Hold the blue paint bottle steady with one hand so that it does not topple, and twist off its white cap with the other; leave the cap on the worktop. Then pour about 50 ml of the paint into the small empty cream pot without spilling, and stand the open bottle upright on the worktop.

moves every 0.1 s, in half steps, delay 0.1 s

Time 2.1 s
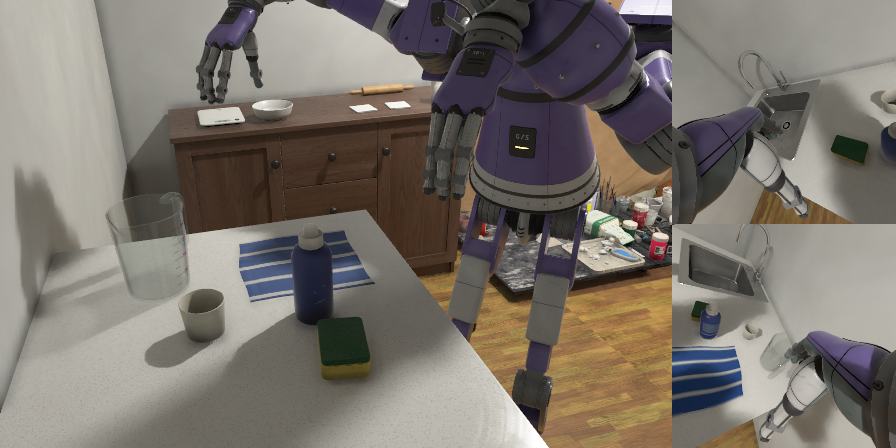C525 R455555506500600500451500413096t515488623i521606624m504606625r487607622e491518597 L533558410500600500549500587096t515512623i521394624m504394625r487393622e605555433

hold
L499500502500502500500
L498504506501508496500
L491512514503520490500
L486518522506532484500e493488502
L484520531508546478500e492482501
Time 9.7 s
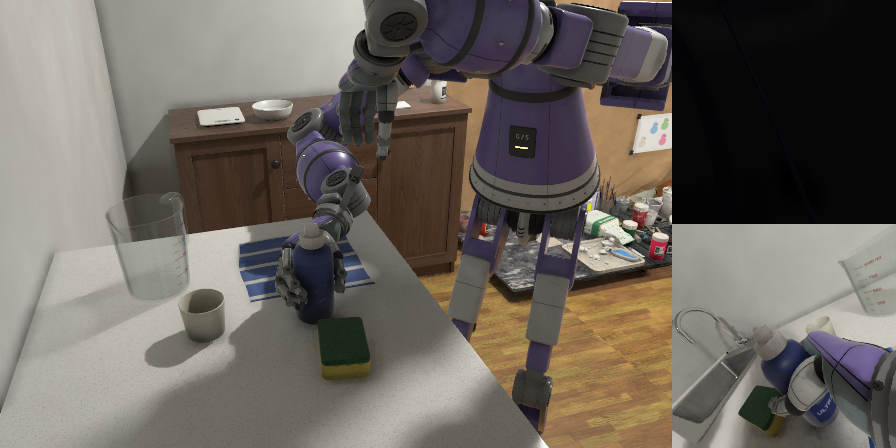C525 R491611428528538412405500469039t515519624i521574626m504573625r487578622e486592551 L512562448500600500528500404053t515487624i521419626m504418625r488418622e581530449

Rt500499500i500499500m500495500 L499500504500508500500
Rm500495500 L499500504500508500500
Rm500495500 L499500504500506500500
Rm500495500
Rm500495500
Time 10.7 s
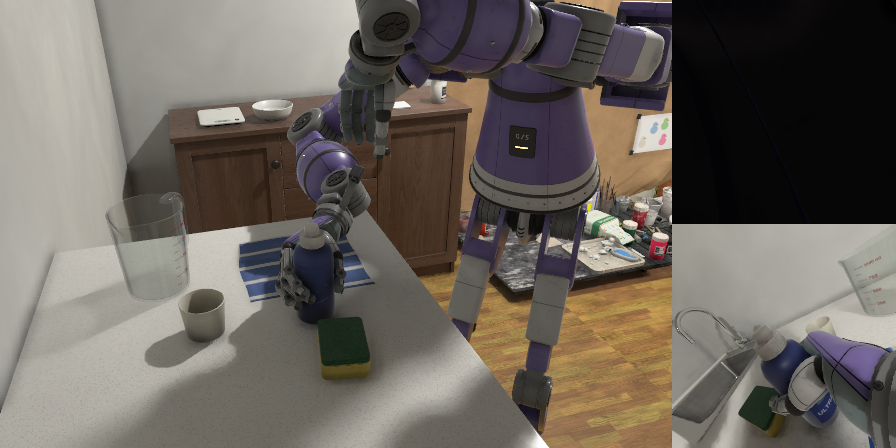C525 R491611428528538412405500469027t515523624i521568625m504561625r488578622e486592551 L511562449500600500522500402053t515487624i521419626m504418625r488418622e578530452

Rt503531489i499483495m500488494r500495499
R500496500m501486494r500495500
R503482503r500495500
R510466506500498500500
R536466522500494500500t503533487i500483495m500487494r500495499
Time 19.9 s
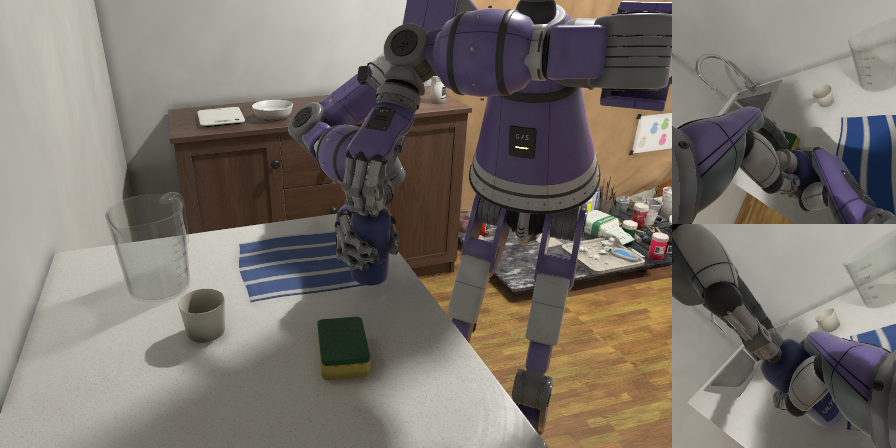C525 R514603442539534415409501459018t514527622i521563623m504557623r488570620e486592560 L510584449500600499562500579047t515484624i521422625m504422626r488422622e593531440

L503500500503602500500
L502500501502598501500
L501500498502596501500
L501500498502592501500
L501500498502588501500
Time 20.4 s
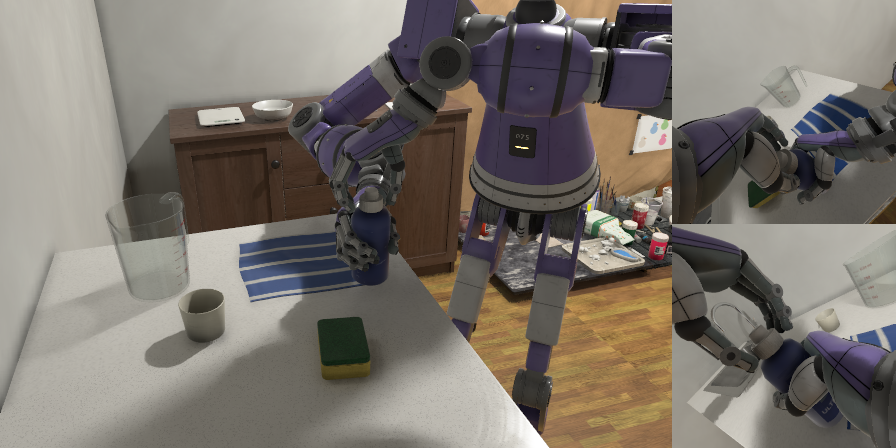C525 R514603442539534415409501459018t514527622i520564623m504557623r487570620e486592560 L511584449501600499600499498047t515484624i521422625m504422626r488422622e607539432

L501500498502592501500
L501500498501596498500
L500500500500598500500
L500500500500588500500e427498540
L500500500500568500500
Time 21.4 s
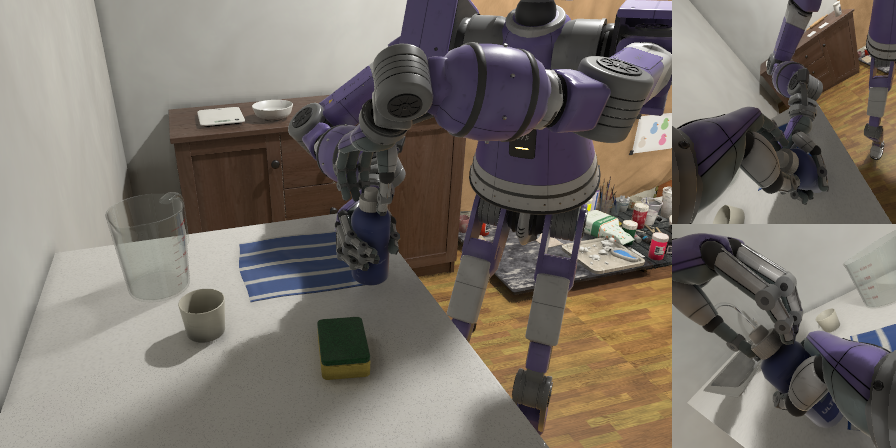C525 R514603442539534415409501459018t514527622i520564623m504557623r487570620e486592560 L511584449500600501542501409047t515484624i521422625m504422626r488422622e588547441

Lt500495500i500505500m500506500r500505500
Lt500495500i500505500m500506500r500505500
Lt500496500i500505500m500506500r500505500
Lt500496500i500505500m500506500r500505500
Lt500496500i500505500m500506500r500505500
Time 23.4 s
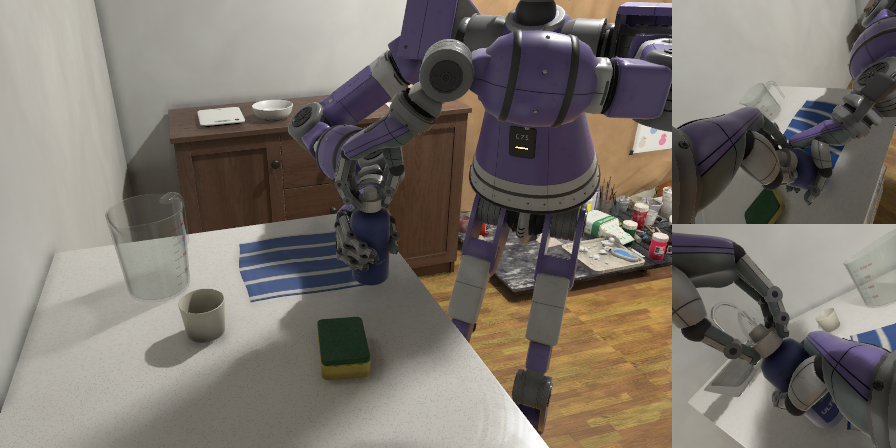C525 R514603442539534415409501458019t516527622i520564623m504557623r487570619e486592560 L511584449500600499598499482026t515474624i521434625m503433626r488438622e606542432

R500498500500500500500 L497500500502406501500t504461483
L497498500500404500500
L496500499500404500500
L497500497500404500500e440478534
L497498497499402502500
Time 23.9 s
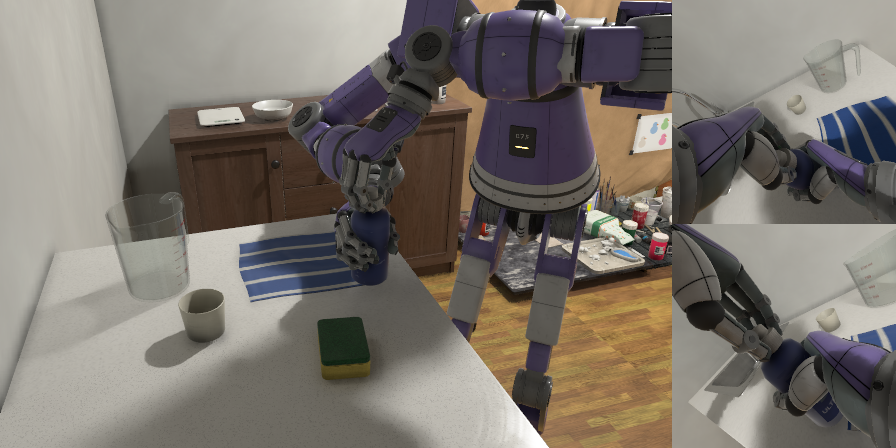C525 R514603442540534415409501458018t514527622i520564623m504557623r487570619e486591561 L510584449500600501577499564025t515474624i521433625m503433626r488438622e601531435

L498500499497404500500e429490547
L498500499498404499500
R502500501 L500500497500406497500
L500498500501428498500
L502496501501452498500
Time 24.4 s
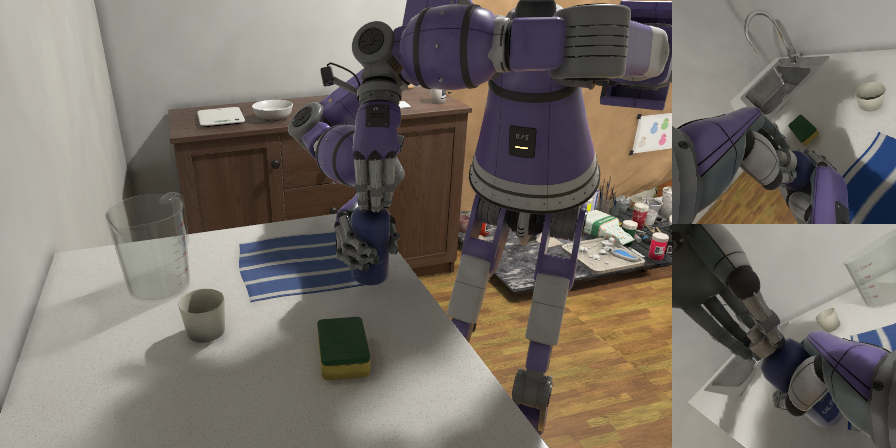C525 R514603442540534415409501458018t515527622i520564623m504557623r487570619e486592560 L510584448500600500500500600025t515474624i521434625m503433626r488438622e583530448

L502496501500476497500
L502498501
Lt503468488i500519493m502515494
Lt502474491i500516495m502513495
hold
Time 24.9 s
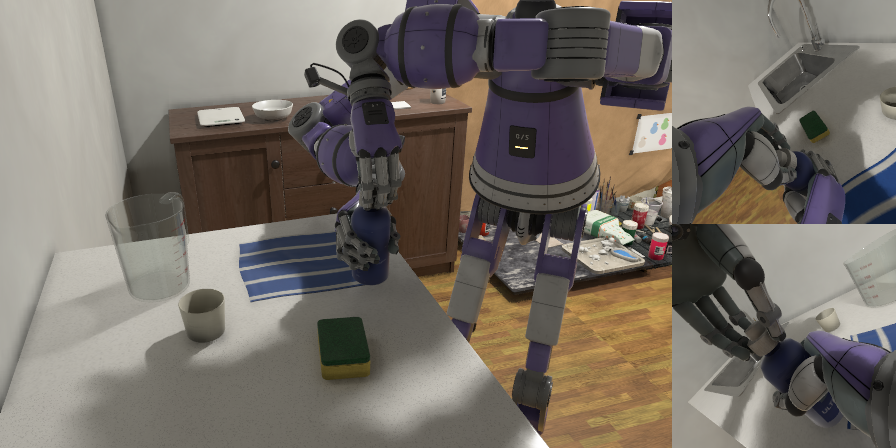C525 R514603442540534415409501458018t515527622i520564623m504557623r487570619e486592561 L510583448500600500485500599026t515474624i521433625m503432626r488438622e578531452

Lt502473491
L500498500
L500490500
L500478500
L500468500
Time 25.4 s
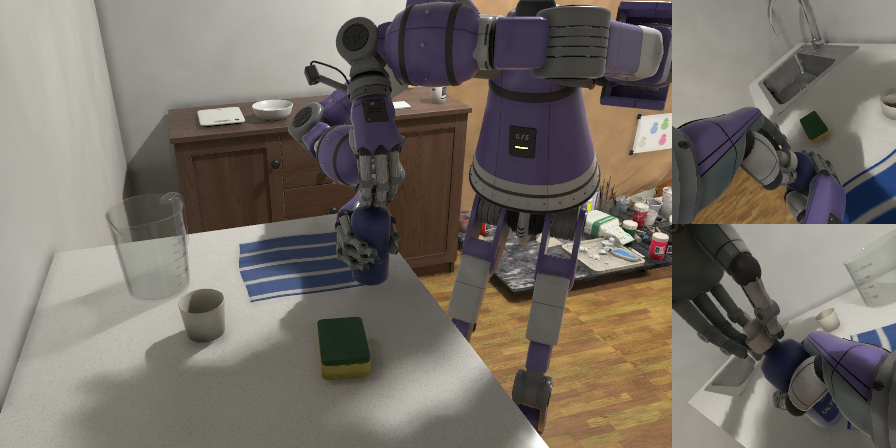C525 R514603442539534415409501458018t515527622i520564623m504557623r487570619e486592561 L510581448501600500485500599026t515475624i522434625m505432626r488438622e578530452

L500462500
L500474500
hold
Rt505533489i500487497
hold
R497498500 L501500498t503472491
R485490493501506498500 L511502481500508500500
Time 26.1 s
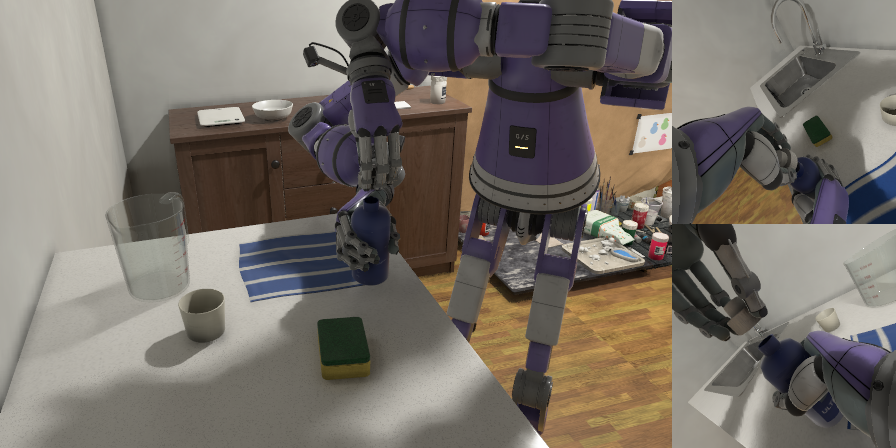C525 R514603442539534415409501458019t515527622i521564623m504557623r487570619e486592561 L510575448501600500485500599026t515475624i522434625m505432626r488438622e578527453

R470482486502514494500 L523506457500516500500
R454472477503522490500 L535508430502524501500
R439464473503530487500e494496461 L546510411502532501500e585498436
R435462469503532487500e495494454 L550514406500536500500t504470489i498517494m500514494
R436464470505530488500e498496449 L549520408500536500500t504466487i498520493m500515494
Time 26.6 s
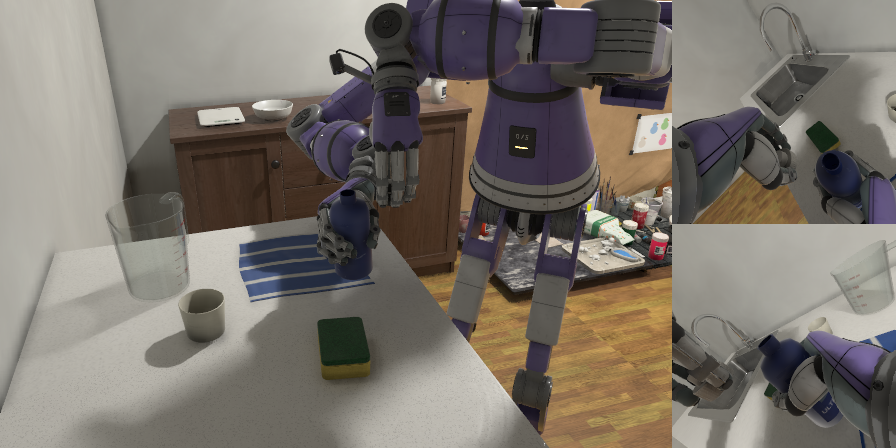C525 R504597437528533410404509474019t515527622i521564623m504557623r487570619e485591555 L517577434500600500503500600026t515475624i522434625m505433626r488438622e592527441

R434468470506532487500e501498446 L544538414500536500500t505462484i498522492m500516493
R432474469504532485500e504498443 L540560421500536500500t504461482i499523491m501516493
R433480467503532487500e506498443 L530580439500532500500t504461483
R433488467503532487500e509498442 L525594455500528500500
R432496469503532487500e512496442 L516600469500524503500
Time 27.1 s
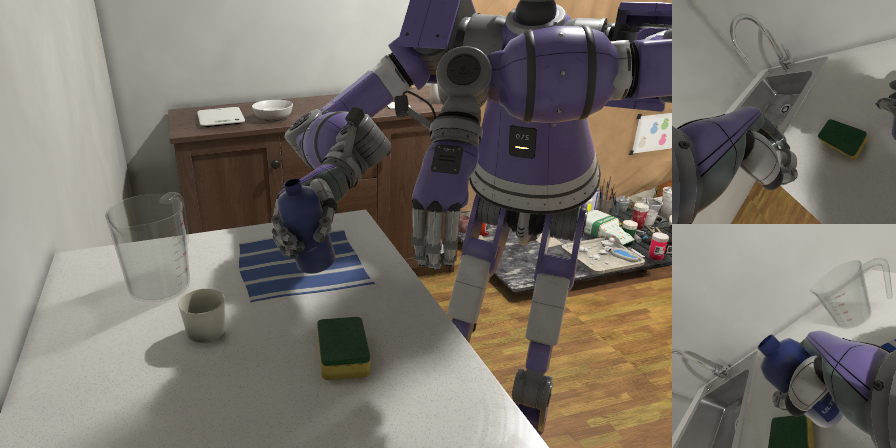C525 R485590428505535406402522503019t515527622i521564623m504557623r487570619e486590540 L529590413501600500536500593025t516474624i521433625m504433626r488438622e613535430

R435502469504532485500e514494443 L511600478500522503500
R436504470506532487500e515492439 L510590482500518500500
R436506470505530488500t505537485i499481494m500490497r500498501e516488440 L507576485500514500500
R448506475503526490500e514486452 L505556488499512502500
R463502482501518493500 L505538491499508502500t501468488i499519493m501514494
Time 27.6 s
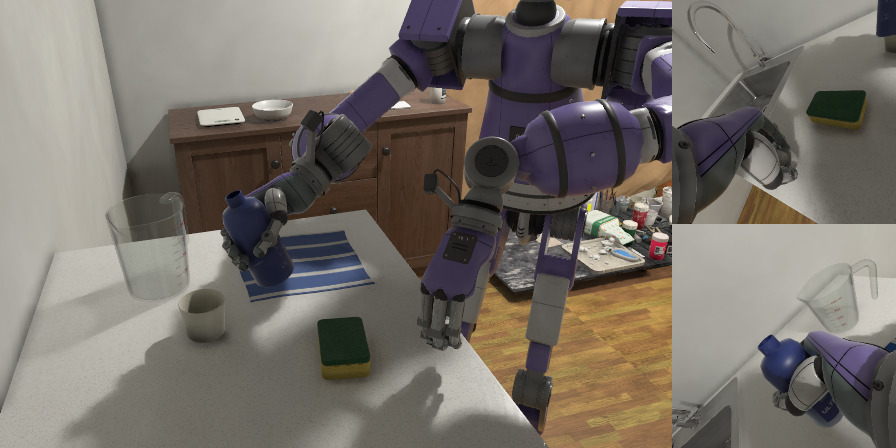C525 R466590419483539410411533532018t515527622i520564623m504557623r487570620e490588524 L532615406501600500553499585025t516474624i521434625m504433626r488438622e619549428

R481502492501510496500m501489495r500496500 L503522497500504500500t501473491i499517495m501513495
hold
R499498502r501495499
L502500501
hold
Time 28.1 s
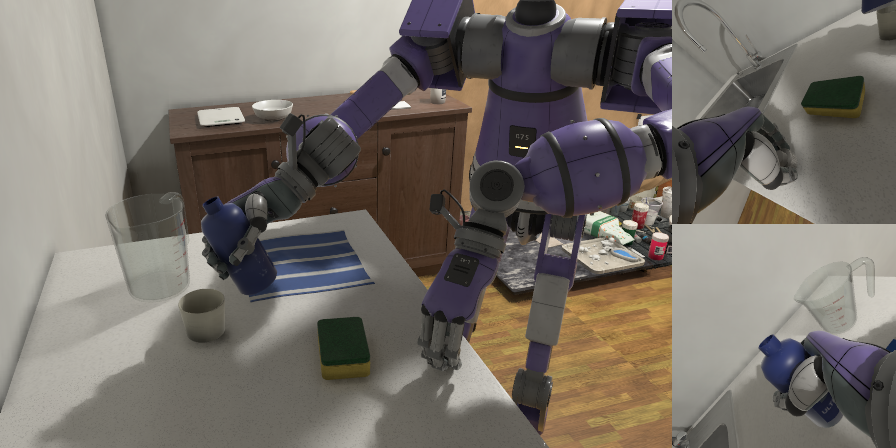C525 R461591417476541412415536539018t514527622i520563623m505557624r487570621e491587519 L532621405500600500557500582026t516475624i520434625m504433626r488438622e620551428

L500504500
R500500500 L500508500
L500510500
L500510500t500472490
L500510500
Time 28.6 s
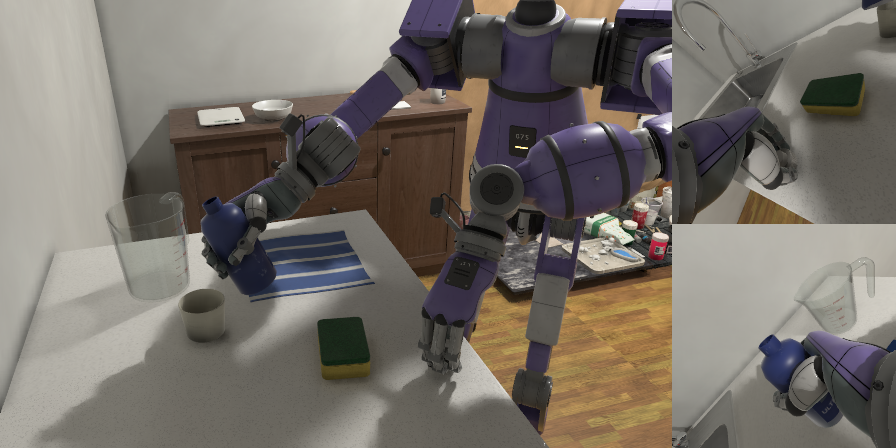C525 R460591417476541412415536539018t514527622i520563623m505557624r488569621e491587519 L533622405500600500557500582026t516475624i520434625m504433626r488438622e620552429

L500510500
L500500500
Lt502468488i500518493m501513495
hold
hold
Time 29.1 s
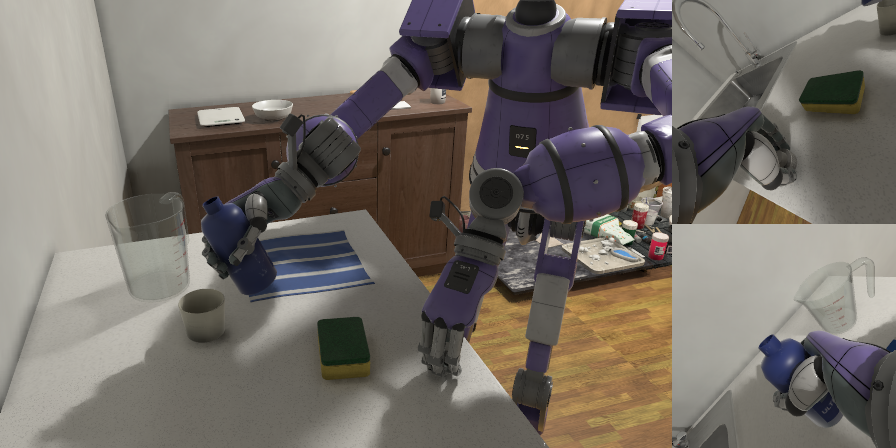C525 R460591417476541412415536539018t514527622i520563623m505557624r488569621e491587519 L533623405500600500557500582026t515475624i521434625m504433626r488438622e619553429

hold
hold
Lt503469489i498517494
Lt501485496i499508498m500507498
Lt500501500i501500500m500500501
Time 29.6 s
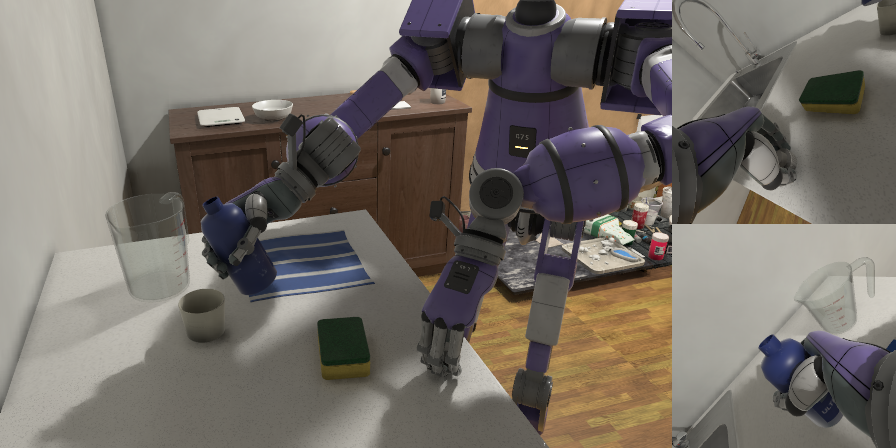C525 R460591417476541412415536539018t514527622i520563623m505557624r488569621e491587519 L533623405500600500557500582026t514475624i521434625m504433626r488438622e619553429

Li501499500m500499500r500499500
Rm500490496 Lt500501500i500498500m500498500r500498500
Lt500501500i500498500m500497500r500497500
Lt500502500i500497500m500496500r500496500
Lt501508500i500491500m500490500r500486500
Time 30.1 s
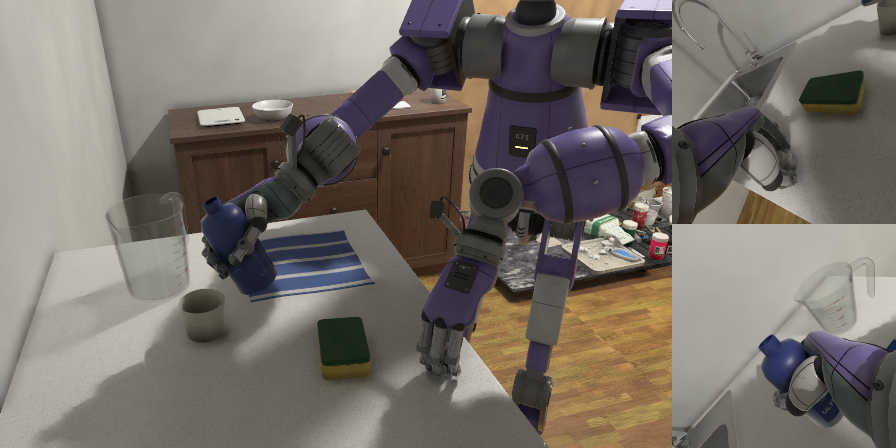C525 R460591417476541412415536539018t514527622i520563623m504558624r488569621e491587519 L533623405500600500557500582031t514478624i522432625m504431626r488437622e619553429

Lt501512500i499486500m500484499r500485500
Lt501510500m500483499r500487500
Lm500487498r500491500
Lt500501500m500499500
Lm500504500
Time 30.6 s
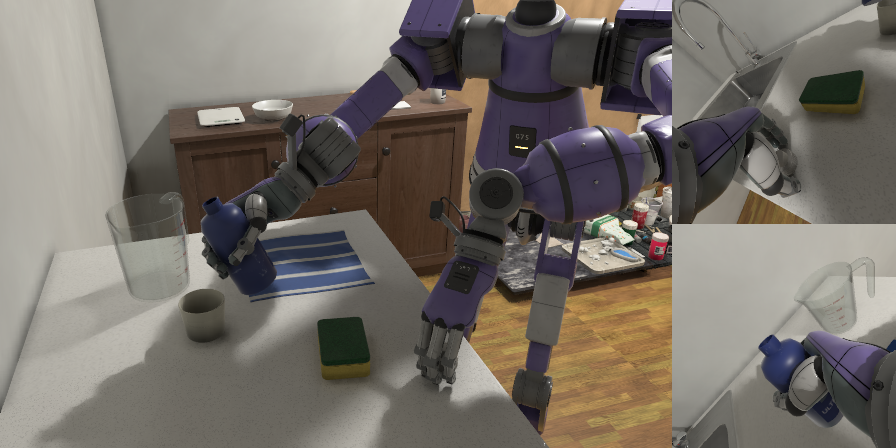C525 R460591417476541412415536539018t514527622i520563623m504558624r488569621e491587519 L533623405500600500557500582059t515489624i521418625m504412625r488420622e619553429

Lm500506501
hold
hold
hold
R500504500501500496500 L500486500
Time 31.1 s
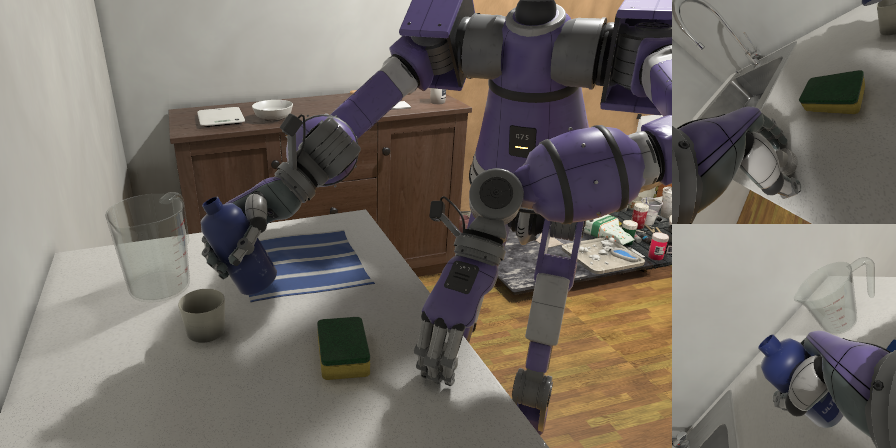C525 R460591417476541412415536539018t514527622i520563623m504558624r488569621e491587519 L533623405500600500557500582057t515489624i521417625m504417625r488417622e619553429

R503514500499500489500 L500466500
R504524501498500480500 L505442497
R504532501498500472500 L512424492
R506534500499500467500 L524414478e531452495
R507534501500500466500 L539422463e542454496
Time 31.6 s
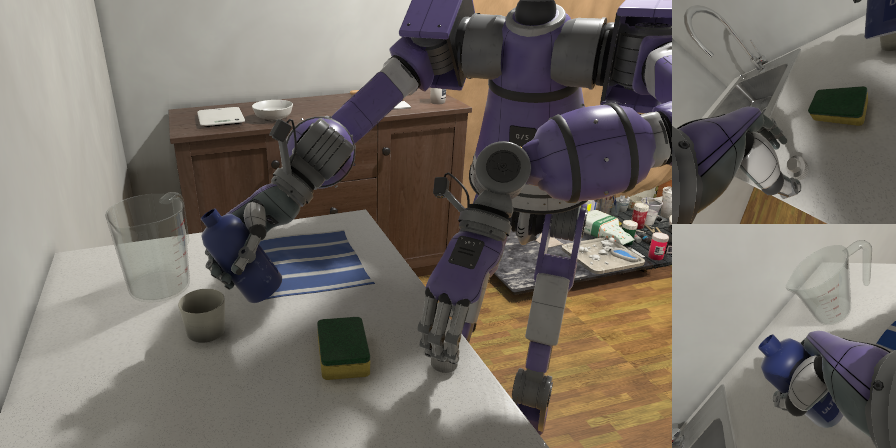C525 R461596417482543411421548539018t514527622i520563623m504558624r488569621e492588519 L534611404500600500557500582057t515489624i521417625m504417625r488417622e622548428

R508528499500500466500 L551432452e549464497
R508520499499500467500 L555440447e552472500
R510514501500500466500 L550454453
R508506499498500465500t507537485r499496499 L538462464
R508504499499500467500 L522478480
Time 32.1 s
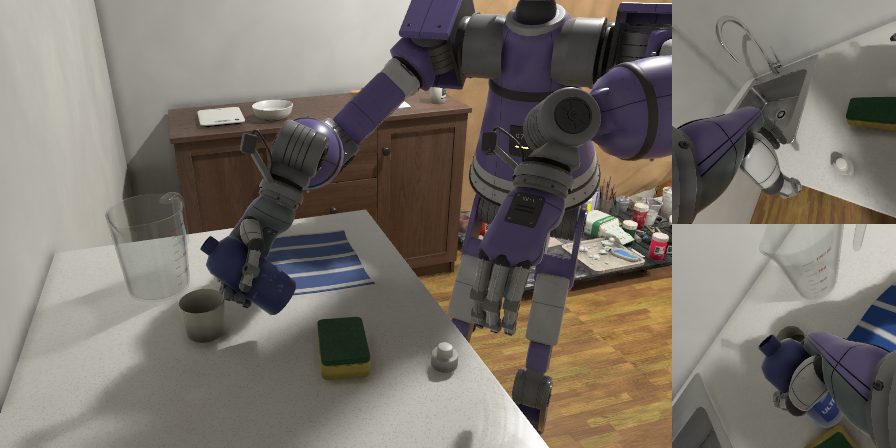C525 R464603417496546411441571539018t514527622i520563623m504558624r488569621e494589518 L547593392500600500557500582057t515489624i521417625m504417625r488417622e635538428

R508502499499500467500 L511490491
R507500501499498470500
R507500501498498477500t504537485m501489495r501495499
R504500501500500487500
hold
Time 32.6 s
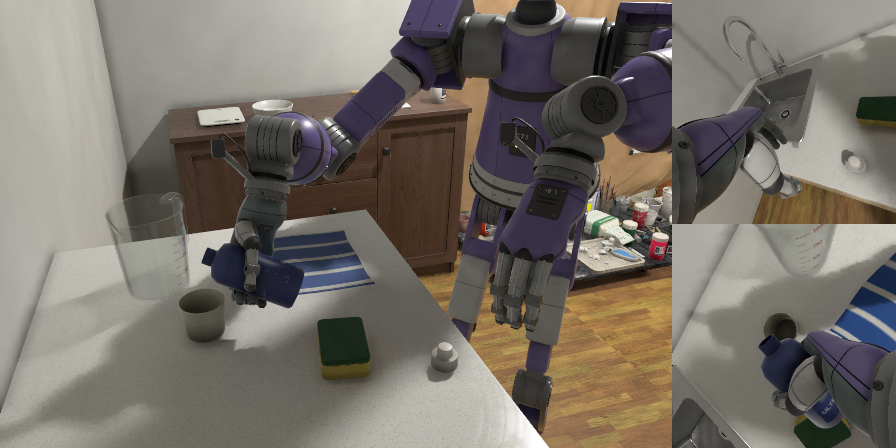C525 R467604417510543410463585537018t515527622i519563623m504557624r487569621e494588516 L550591390500600500557500582057t515489624i521417625m504417625r488417622e638538428

hold
R500498500500500500500
hold
hold
R500500500
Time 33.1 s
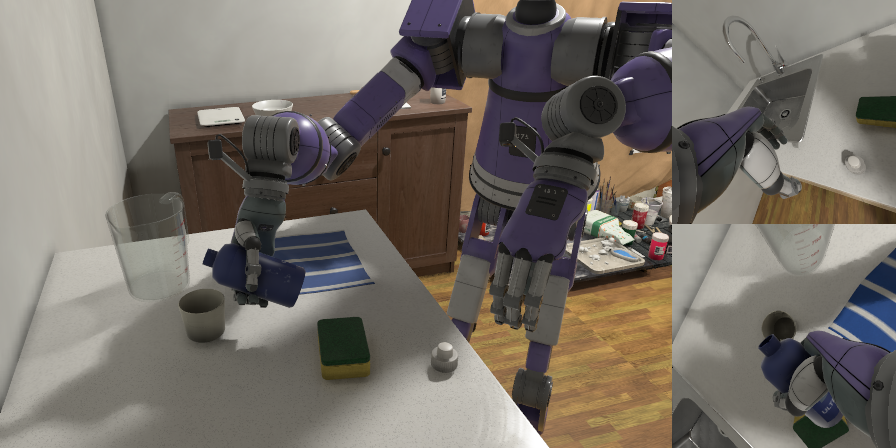C525 R467604417510544411464586538018t514527622i520563623m505557624r488569621e495587516 L550591390500600500557500582057t515489624i521417625m504417625r488417622e637538428

hold
hold
hold
hold
hold
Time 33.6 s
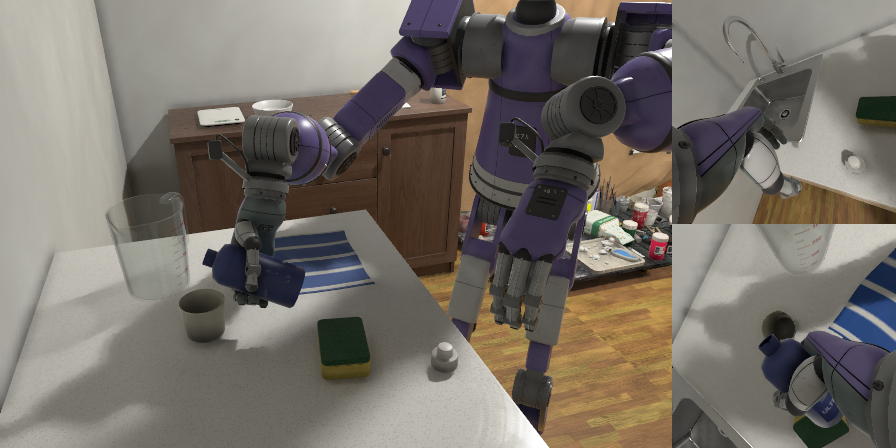C525 R467604417510544411464585538018t514527622i520563623m505557624r488569621e495587516 L550591390500600500557500582057t515489624i521417625m504417625r488417622e637538428

R500500503502498491500
R502504507501496483500
R503514505499498476500e494496500
R503526503500498472500
R502516501500498469500
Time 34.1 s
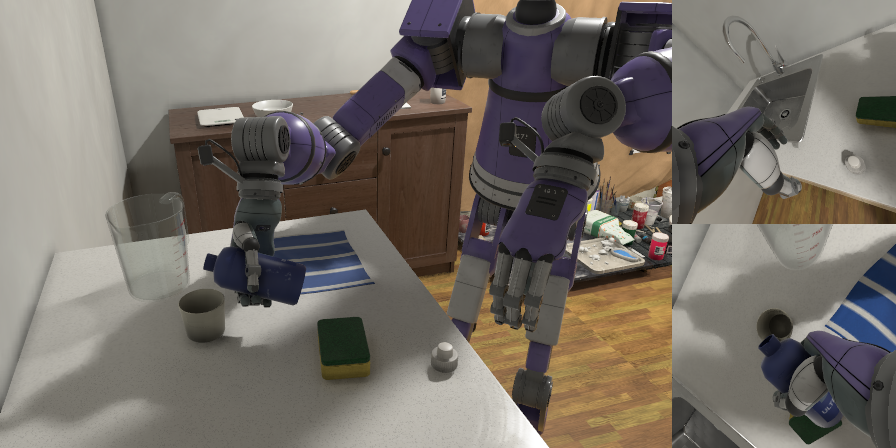C525 R468605417516543411471588538018t514527622i520563623m505557624r488569621e494587516 L550591390500600500557500582057t515489624i521417625m504417625r488417622e637538428

R502502501499500467500
R502494501499500467500
R500492500499500467500
R497490500499500467500
R497490500500500469500
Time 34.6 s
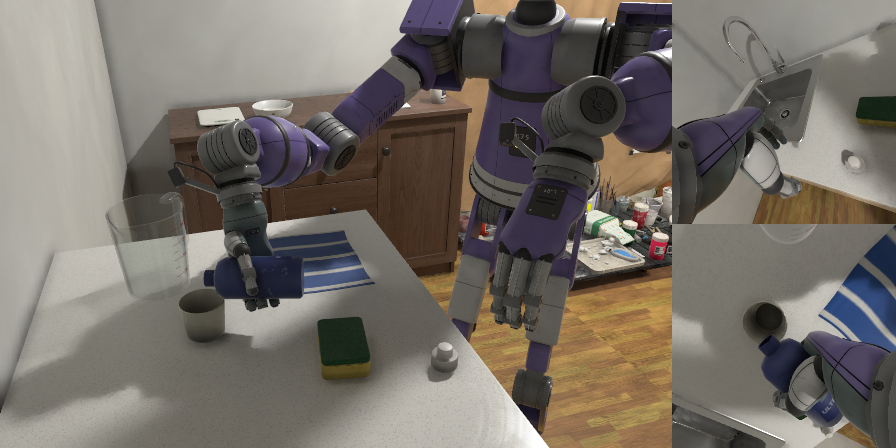C525 R469606418529535411502593537018t514527622i520563623m505557624r488569621e494583512 L550591390500600500557500582057t515489624i521417625m504417625r488417622e637538428

R497490500499500473500
R499492502500500479500
R499496502499500489500
hold
hold
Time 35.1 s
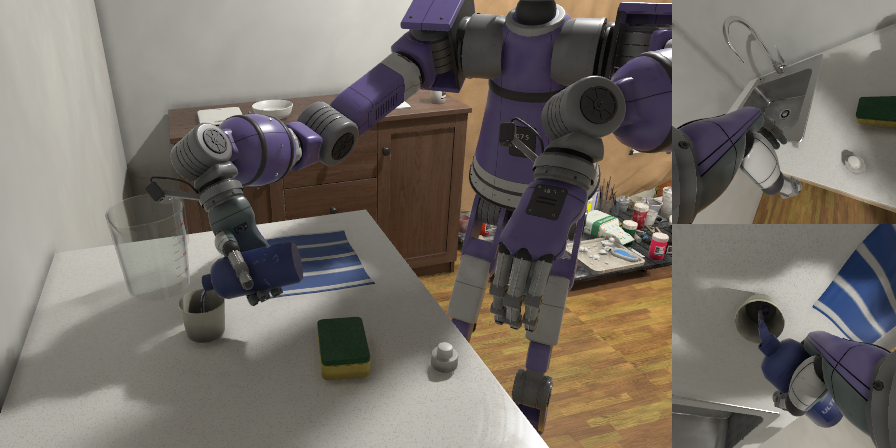C525 R468604418536526411522591536018t514527622i520563623m505557624r488569621e493578509 L550591390500600500557500582057t515489624i521417625m504417625r488417622e637538428

hold
hold
hold
hold
hold
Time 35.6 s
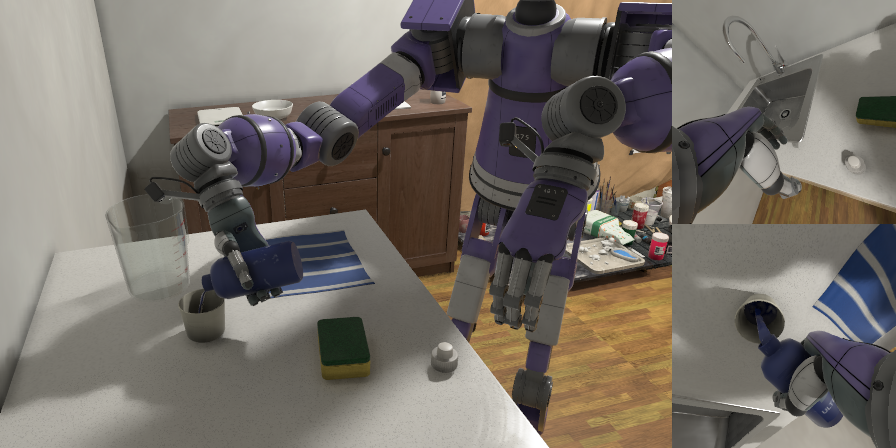C525 R468604418536526411522591536018t514527622i520563623m505557624r488569621e493578509 L550591390500600500557500582057t515489624i521417625m504417625r488417622e637538428

hold
hold
hold
hold
hold
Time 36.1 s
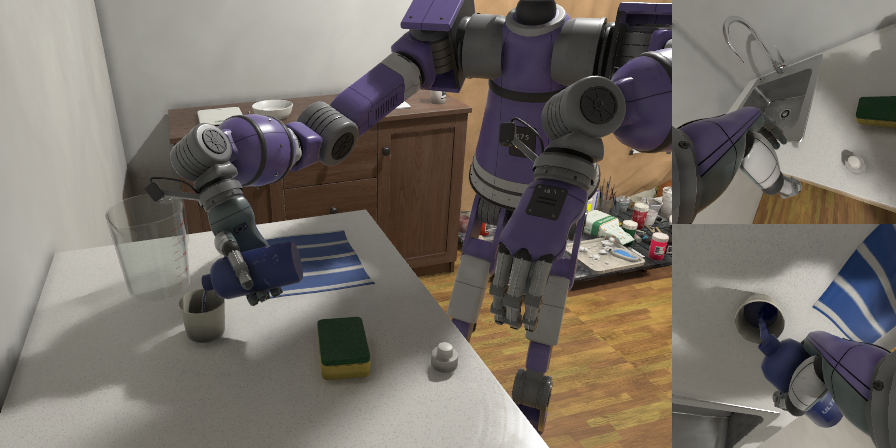C525 R468604418536527411522591536018t514527622i520563623m505557624r488569621e493578509 L550591390500600500557500582057t515489624i521417625m504417625r488417622e637538428

hold
hold
hold
hold
hold
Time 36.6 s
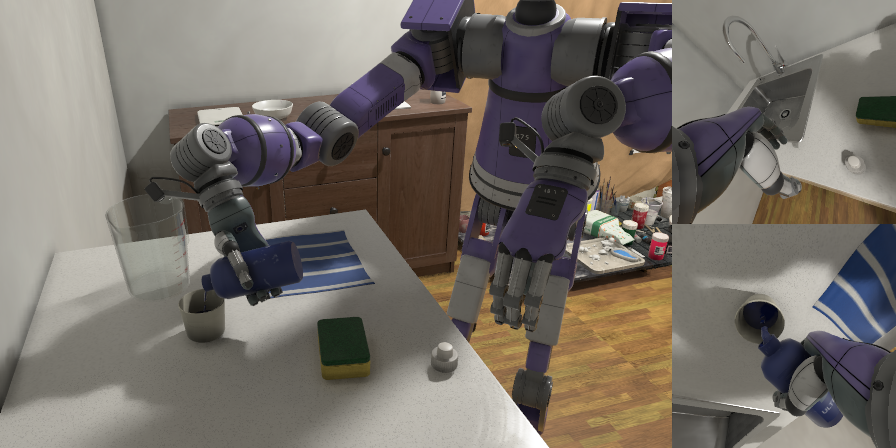C525 R468604418536527411522591536018t514527622i520563623m505557624r488569621e493578509 L550591390500600500557500582057t515489624i521417625m504417625r488417622e637538428

R500500500500500503500
R501504498503500515500
R503508500502500528500
R504510501502500535500
R503510500502500535500
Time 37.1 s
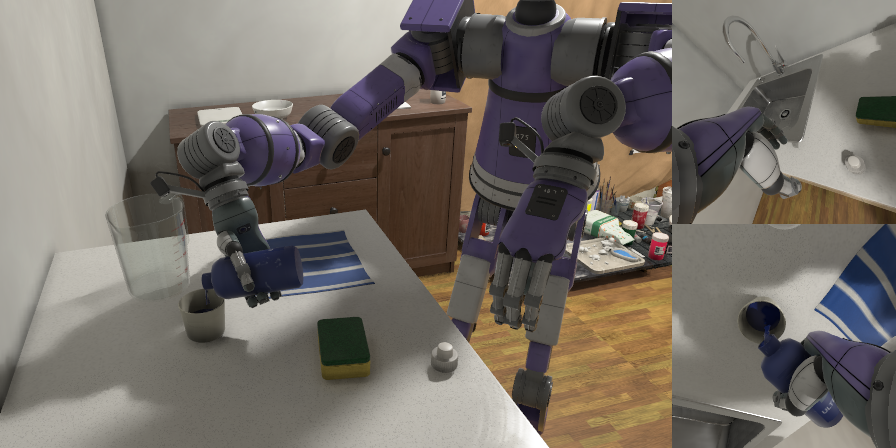C525 R468605418533531411512592537018t514527622i520563623m505557624r488569621e494580510 L550591390500600500557500582057t515489624i521417625m504417625r488417622e637538428

R501506498500500521500
hold
hold
hold
hold
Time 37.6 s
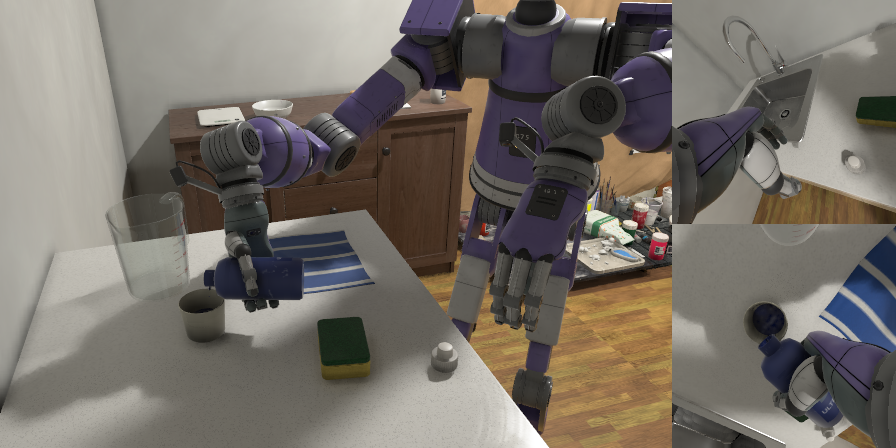C525 R469607418527537411496593537018t514527622i520563623m505557624r488569621e494584513 L550591390500600500557500582057t515489624i521417625m504417625r488417622e637538428

hold
hold
hold
hold
hold
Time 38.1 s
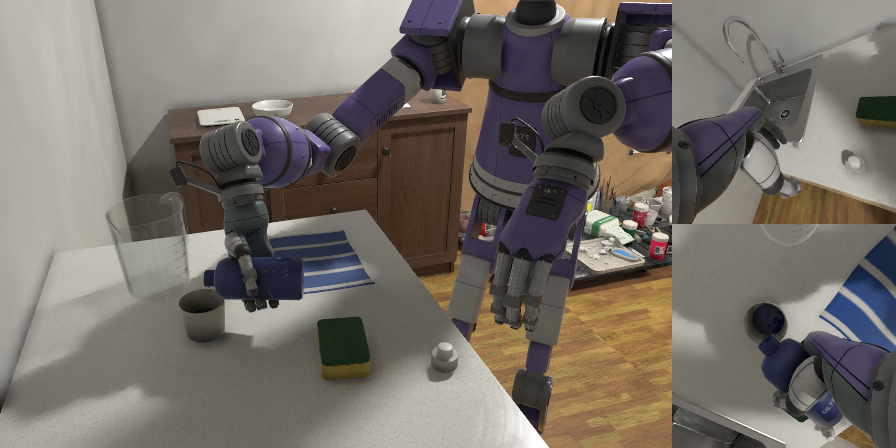C525 R469607418527536411497593537018t514527622i520563623m505557624r488569621e494584513 L550591390500600500557500582057t515489624i521417625m504417625r488417622e637538428

hold
hold
hold
R500496500500500484500
R499490502500500469500
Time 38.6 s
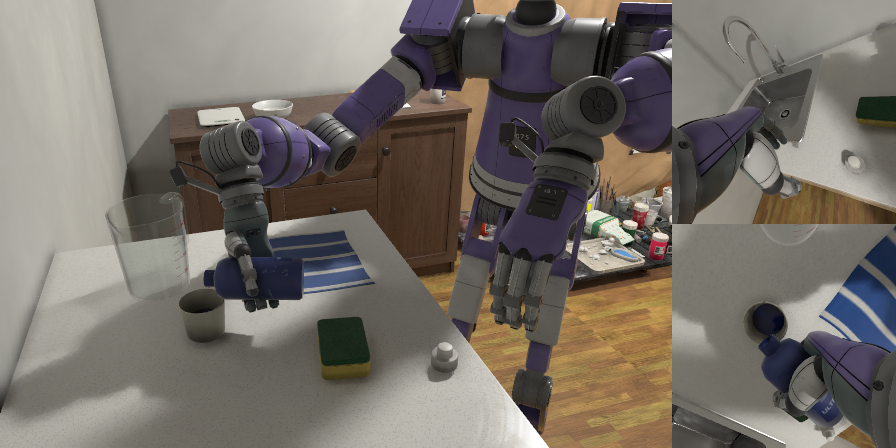C525 R469607418527536411497593537018t514527622i520563623m505557624r488569621e494584513 L550591390500600500557500582057t515489624i521417625m504417625r488417622e637538428

R497488500498500465500
R496490499497500466500
R497492500498500477500
R500496500
hold
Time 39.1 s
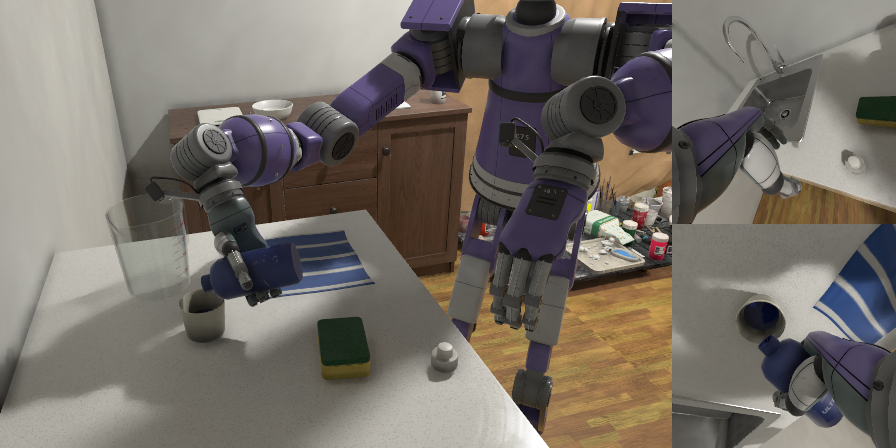C525 R468604418536527411522591536018t514527622i520563623m505557624r488569621e493577508 L550591390500600500557500582057t515489624i521417625m504417625r488417622e637538428

hold
hold
R499500502500500503500
R502504501501500517500
R503510500503500531500
